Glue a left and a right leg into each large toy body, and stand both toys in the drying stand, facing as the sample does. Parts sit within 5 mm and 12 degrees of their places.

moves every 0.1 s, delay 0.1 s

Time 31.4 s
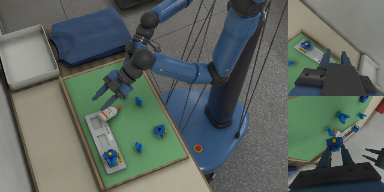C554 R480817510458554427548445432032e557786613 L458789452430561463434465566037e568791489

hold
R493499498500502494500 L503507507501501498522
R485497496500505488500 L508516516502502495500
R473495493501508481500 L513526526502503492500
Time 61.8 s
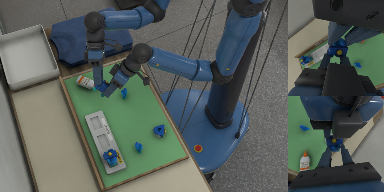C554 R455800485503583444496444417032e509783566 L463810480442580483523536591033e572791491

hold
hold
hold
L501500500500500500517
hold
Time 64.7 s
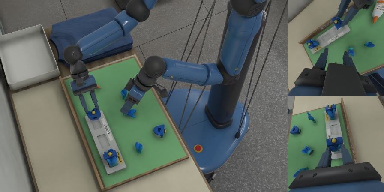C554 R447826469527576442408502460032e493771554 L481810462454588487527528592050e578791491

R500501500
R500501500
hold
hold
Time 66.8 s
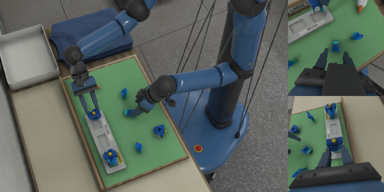C554 R447827469527576442408502460032e493771554 L490833476452587515530500595050e592790496

L490522504
L492516502
L496508501
hold
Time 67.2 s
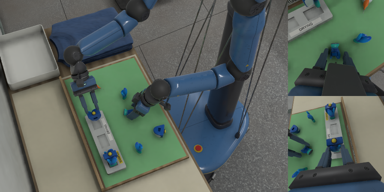C554 R447827469527577442408502460032e493771554 L485842477452587514530502595050e589791495

hold
L500501500500500500479
hold
hold
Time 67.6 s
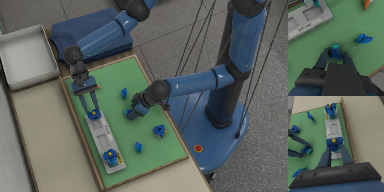C554 R448827469527576442408502460032e493771554 L485842477452587514530501595050e589791495

hold
hold
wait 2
L500500500500500500496
hold
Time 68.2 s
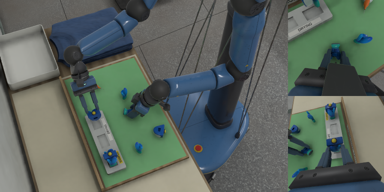C554 R447827469527576442408502460032e493771554 L485842478452587514530501595032e589791495

hold
L500494500502498500500
L500488500506494499500
L500488500515484496500
L500491501525474494500
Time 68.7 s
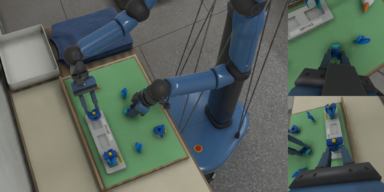C554 R447827469527576442408502460032e493771554 L485840478452586515526497596032e589791495

L500493501530470491500
L500493501531470489500
L500494501531471488500
L500494501531472486500
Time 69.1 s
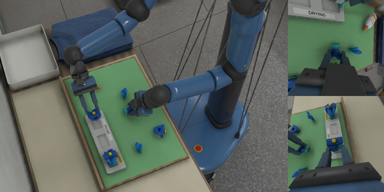C554 R447827469527576442408502460032e493771554 L485836478453582533476452584032e584791494

L501494501532473484500
L501495502532475483500
L500495502531476482500
L500495501531478480500
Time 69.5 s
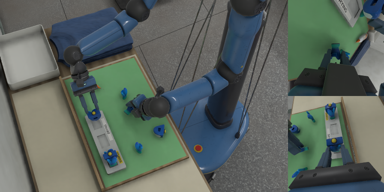C554 R447827469527576442408502460032e493771554 L486834479454572553436432537032e579791491

L501496501532480479500
L501496501532481478500
L500497501530484477500
L500497501528487478500
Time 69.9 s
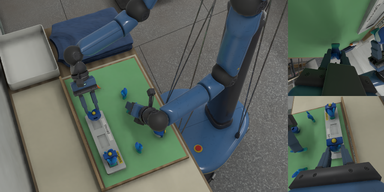C554 R447827469527576442408502460032e493771554 L486832479456558569415448490032e575791488

L501499501521491483500
L501502500514495488500
L500504500507497494500
L500505501
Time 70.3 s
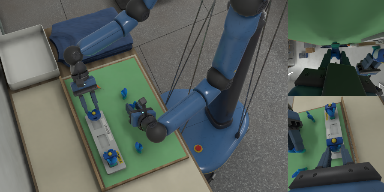C554 R447827469527577442408502460032e493771554 L486832479459544580409479464032e570790483

L500504501
L500502500
hold
hold
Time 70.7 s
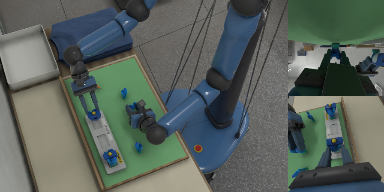C554 R447827469527576442408502460032e493771554 L486834479459543580409481463032e569790483

L501504500
L501507501499499500500
L500505501
L500503501500499500518
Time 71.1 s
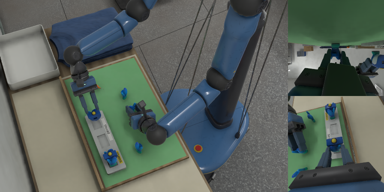C554 R447827469527576442408502460032e493771554 L486836479458544579409481462032e570790483

hold
hold
hold
hold
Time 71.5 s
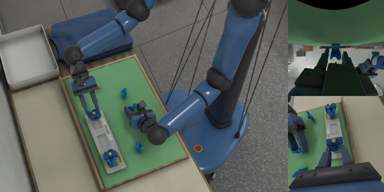C554 R447827469527576442408502460032e493771554 L486836479457544579410481462050e570790483

hold
hold
L501500500
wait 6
R501499502500499501500 L501498499
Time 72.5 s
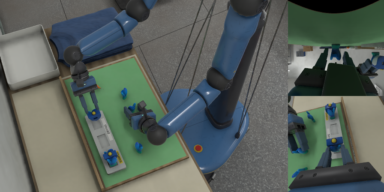C554 R447827469527576442408502460032e493771554 L486836479457544579410481462050e570790483

R504497509498496506500 L504493492
R507495518495493512500 L508488485499501501509
R512493530494491517500 L506482486491502506500
R516491539494490519500 L503478489483504511500
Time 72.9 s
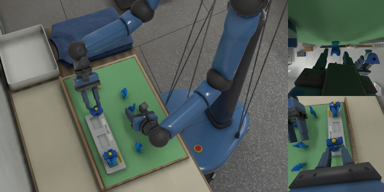C554 R449825475522577440412488454032e497776558 L488833475457545578410479463051e570790483

R519489547495489520500 L496477498477509516500
R520488552497489521500 L486478507470517520500
R521488554500489520500 L478481515467523521500
R521488554501490518500 L473483520467527521500
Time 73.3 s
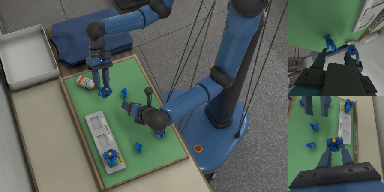C554 R459820499505578438432457441032e520789579 L483822476458565563418443503059e572791486

R521488555503491517500 L470486524468529521500
R521488555504491516500 L468489528469531520500
R521488555506492515500 L465492531469532519500
R521488554507493514500 L463495533470533518500
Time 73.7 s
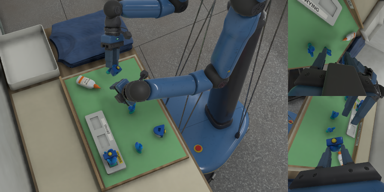C554 R466815520495580441450446432032e535791589 L470817486461579548447438558059e567790486

R517490545507494511500 L462498534470535516500
R512493532506495508500 L460502535470536513500
R507497518504497504500 L459509536471536510500
L460516536471536506500
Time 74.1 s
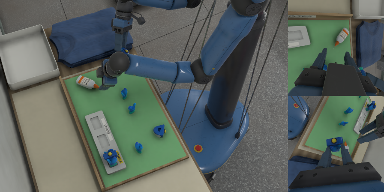C554 R473810537486584447465446424032e550790596 L453818502464589529501469595059e553787489

R500501501500499500500 L468521529476530500500
R499500500 L479524518483520495500
R500499500500500500500 L490521508490511495500
L497513503496505497500
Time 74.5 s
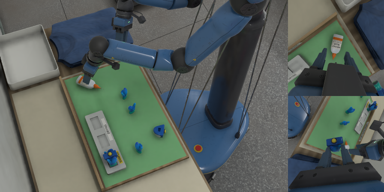C554 R473811538487584448465446423032e551790596 L440828513475596511541500591059e534779497

L500507500499501498500
L500503499
R500500500 L500502500500500500500
hold
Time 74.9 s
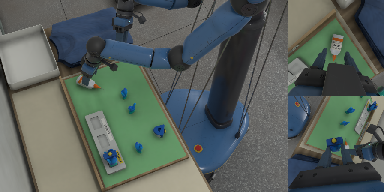C554 R473811538487584448465447423032e551790596 L440830513476597511542500591059e533778497

hold
hold
hold
hold
L498509500
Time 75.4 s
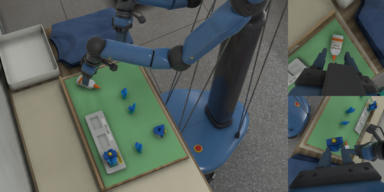C554 R473811538487584448465447423032e551790596 L440830513476597511542500591059e533778497

L496519501
L495524502501500500500
L495524503
L496517502500500500500
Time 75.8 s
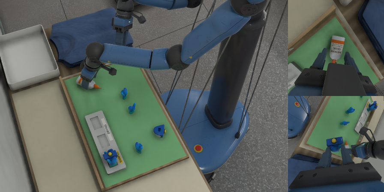C554 R473811538487584448465447423032e551790596 L438840514477597511542499591059e531777497

L498508501
L500503500
hold
hold
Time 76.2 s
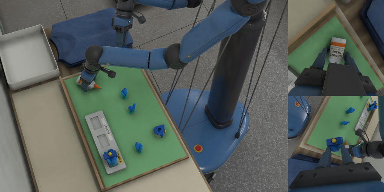C554 R473811538487584448465447423032e551790596 L437842514477597511542500591059e530776498

L500499500500500500479
hold
L500500500
hold
hold
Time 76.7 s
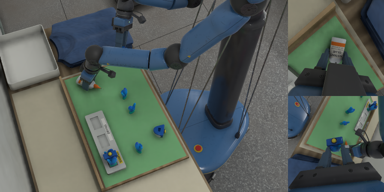C554 R473811538487584448465447423032e551790596 L437842514477597511542500591042e530776498

hold
L500500500500500500495
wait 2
L500489499500499503500
L501478497500496507500
L505470488501490514500
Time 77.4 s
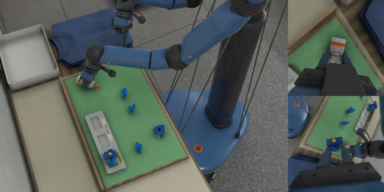C554 R473811538487584448465447423032e551790596 L437839514474596511541501591041e531777497

L509464479501484521500
R501500496497503498500 L514459469502478525500
R502500489492507495500 L519456461504473525500
R502502476484512490500 L522456455505471524500
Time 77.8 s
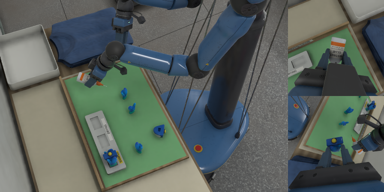C554 R474811536487582444459444428032e551790596 L444821501440580499507507600041e557788494

R502503463478516484500 L523458452506471524500
R503504455475518478500 L524459451508472524500
R503504452474518474500 L525460450509472524500
R504504451475517471500 L528462451509473525500
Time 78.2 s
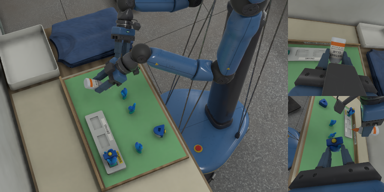C554 R475813518492561421426443463032e551790597 L454802480421556476465490593041e578791491

R504503451477516468500 L531465452510474526500
R503503453479516467500 L528478469509481521500
R503503456481515466500 L521494492506490514500
R502502465484512471500 L512503504503496508500
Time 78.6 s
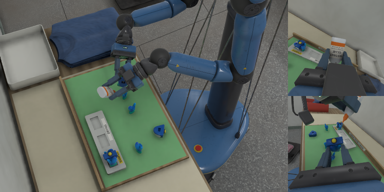C554 R476814499496539408403475494032e547791596 L465793467416537460448468579041e591791492

R501502476489509478500 L505505507
R500501487494505486500 L501504506
R500500494497503492500 L500503503
R501500497498502496500
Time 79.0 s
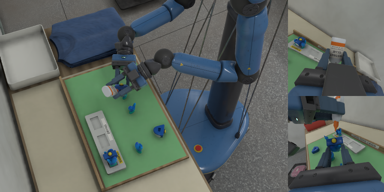C554 R477815490495528404400504506032e543791595 L468795470415533459448464578041e596790491

hold
R500499500
R500499500500500499500 L500500501
hold
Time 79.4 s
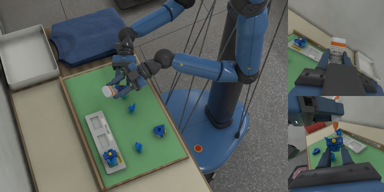C554 R477815489495527404401507508032e543791595 L468795470415534459448464578041e596790491

hold
L502499499502498503500
L504499498503496507500
L505500498502495508500
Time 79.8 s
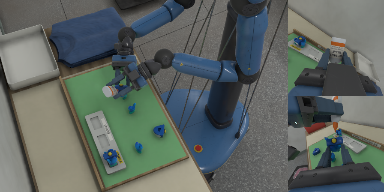C554 R477815489495527404401508508032e543791595 L468795470415532458448461576041e596790491

L505499499502495507500
L504499500502497505500
L502500499501498504500
hold
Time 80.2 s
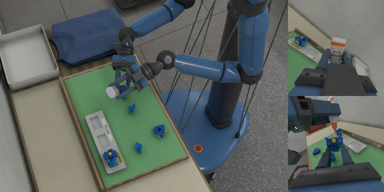C554 R477815489495527404401508508032e543791595 L470795469415525454447454571041e599789490

L501500500
hold
hold
L500499500501500501500
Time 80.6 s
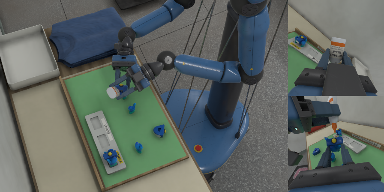C554 R477815489495527404401508508032e543791595 L470795469415524453447453571041e599789490

hold
L500500500500500500500
hold
L500502502
L500504504
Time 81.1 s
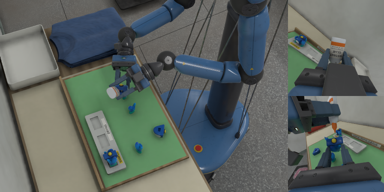C554 R477815489495527404401508508032e543791595 L470795469415524453448452571041e599789490

L500505505501501499500
L501504504
L501503502500500500500
L501502501
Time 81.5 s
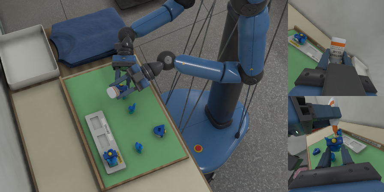C554 R477815489495527404401508508032e543791595 L470797471415525454448452571041e600789489

hold
hold
L502500500
L504499500
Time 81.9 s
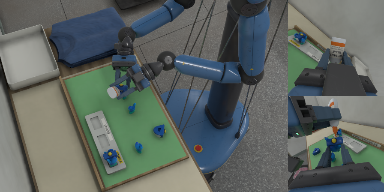C554 R477815490495527404401508508032e543791595 L471798471415524454448452571041e600789489

L504499500
L503500500
hold
hold
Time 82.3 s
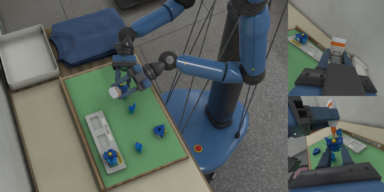C554 R477815490495527404401508508032e543791595 L472797471415524454448452571041e601789489

hold
L499494492
L497489485500500499500
L492487482498500497500
R500500501500500502500 L489489484496501494500
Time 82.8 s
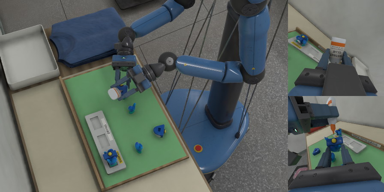C554 R477815489495527404401508508032e543791595 L471795466415525454447453571041e599789491

R499500506503497508500 L492493490
R499499514506494515500 L497497497
R499497528511490524500
R499496540516487532500 L498501503499501498500
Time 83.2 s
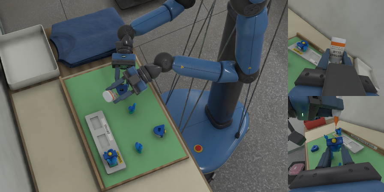C554 R477815494496532405400490501032e545791596 L468792463416528454446458573041e596790492

R498496546520485536500 L486512518495508488500
R497496549522484535500 L474524534491515478500
R495496550524483532500 L469530542490520475500
R495496550525483529500 L470532545491523475500
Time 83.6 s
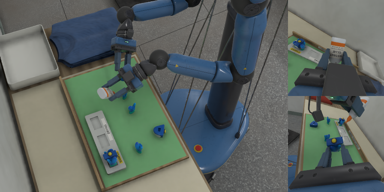C554 R476813515493556418422446470032e551790597 L460799473417543463450477584041e584791491

R496496549526482526500 L473533545491525476500
R498496546526482522500 L476534545491526476500
R499497533521485515500 L477535544493527477500
R499498520515489509500 L478536543494528477500
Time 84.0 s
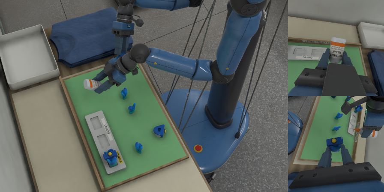C554 R474811533487577438453440435032e553790596 L449813490426565482477500597041e571791492

R498499509508493504500 L480537539495528477500
R499500502 L482537536496527476500
L486536530498523476500
L490532523500519478500
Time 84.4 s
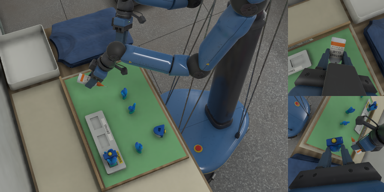C554 R473811538487584447466446423032e551790596 L440829507451587503520508598041e548786495

L496525513500513484500
L500517505500506490500
L501510501500502495500
L500505499500501499518
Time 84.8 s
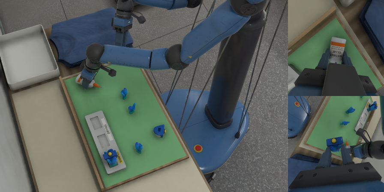C554 R473811538487584447466446423032e551790596 L437841514477597511541500591041e530776498

L501503499500500500500
hold
hold
hold
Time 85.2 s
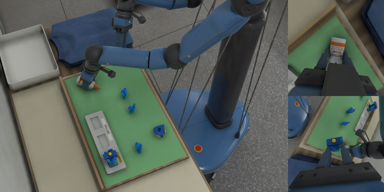C554 R473811538487584447466446423032e551790596 L437842514477597511541500591059e530776498

hold
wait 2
L502489499
L505478497501498501492
L511470494503488504500
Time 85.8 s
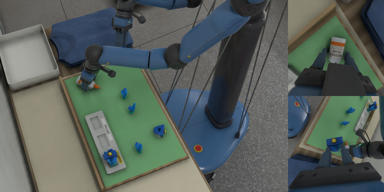C554 R473811538487584447466446423032e551790596 L438839514477597511541500591059e531777497

L518467490505476507500
L526470485508464507500
L531476481512455504500
L534481479514452502500
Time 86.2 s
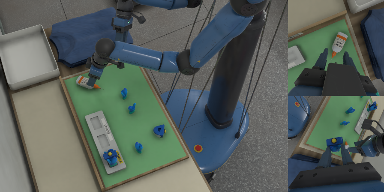C554 R473811538487584447466446423032e551790596 L445827510466594508509495599051e544784496

L534485479514451501500
L534489479514450500500
L534491478515450500500
L533493478514451500500
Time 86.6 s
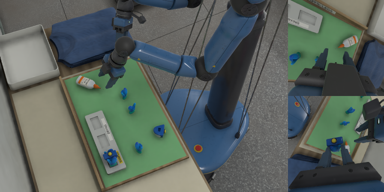C554 R473811538487584447466446423032e551790596 L462820500460592499434472570051e563790493

L533495479514451500500
L532498479513451500500
L530501480512451499500
L528505480511451499500
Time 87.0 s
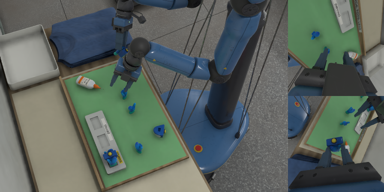C554 R473811538487584447466446423032e551790596 L476818490464593490407464501051e573791492

L525509481509454499500
L517512485507463498500
L510514490504474497500
L504512495502485497500
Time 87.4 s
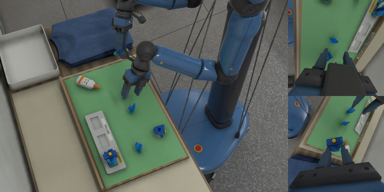C554 R473811538487584447466446423032e551790596 L486822483475595482424470442051e576791491

L500509498501493497500
L499505499
L500502499
hold
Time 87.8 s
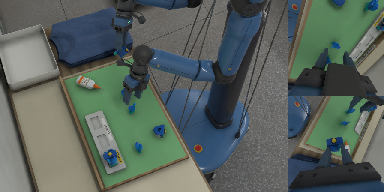C554 R473811538487584447466446423032e551790596 L486826482480596481430473434051e575791491

L500500500
hold
hold
L498509499499500501500
